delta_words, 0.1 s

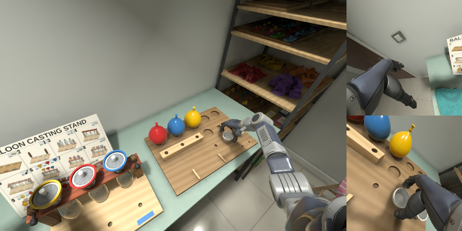R 316 695 543, 0 100 0, -52 0 85, 76, tips 15 1 124, 24 92 126, 6 92 125, -10 40 66, -21 39 60. L -693 302 -45, 1 100 0, 87 0 -49, 96, tips 15 12 123, 21 -106 124, 4 -106 125, -13 -107 122, -28 -104 102. Base. Camera 1547, 0 70 71, 100 0 0

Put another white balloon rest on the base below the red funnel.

R right 0 close 10t500506500i499497500m500495500r500500499l500500500 L right 0 B500500500
